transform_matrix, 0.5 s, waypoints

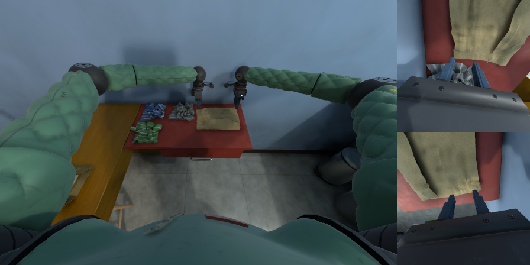R 846 -256 832, -10 0 -100, 100 -1 -10, 41. L 844 -2 831, -10 -1 -100, -100 2 10, 41. Base. Head 0 52. Camera 141 -3 1433, 61 0 -79, 0 -100 0
right matrix: 0.014 0.995 -0.097 0.846 1.000 -0.014 -0.003 -0.256 -0.004 -0.097 -0.995 0.832; gripper: 0.041
left matrix: -0.016 -0.995 -0.097 0.844 -1.000 0.017 -0.005 -0.002 0.007 0.097 -0.995 0.831; gripper: 0.041
base: 0.000 0.000 0.000
head: -0.001 0.900

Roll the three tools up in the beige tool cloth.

right matrix: 0.014 1.000 -0.006 0.871 1.000 -0.014 0.000 -0.256 0.000 -0.006 -1.000 0.826
left matrix: -0.017 -1.000 -0.006 0.864 -1.000 0.017 -0.004 -0.002 0.004 0.006 -1.000 0.825
head: 0.001 0.899
